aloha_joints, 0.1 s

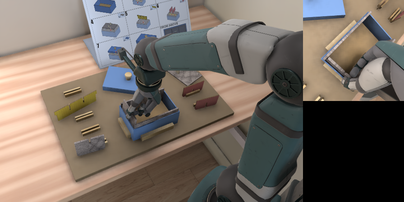R joints 19 -2 130 51 99, 399 -83 92, 29 53 -80, -37 -71 -60, 0, tips 20 39 124, 19 51 108, 6 44 68. Torso joints 491. Base. Camera 117 355 777, 30 -57 -76, -85 -52 6
[0.328, -0.043, 2.277, 0.899, 1.735, 0.00, 0.020, 0.039, 0.124, 0.019, 0.051, 0.108, 0.006, 0.044, 0.068, 0.491, 0.000, 0.000, 0.000]

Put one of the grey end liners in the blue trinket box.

[0.316, -0.030, 2.285, 0.877, 1.745, 0.00, 0.020, 0.045, 0.122, 0.019, 0.049, 0.107, 0.006, 0.044, 0.069, 0.491, 0.000, 0.000, 0.000]
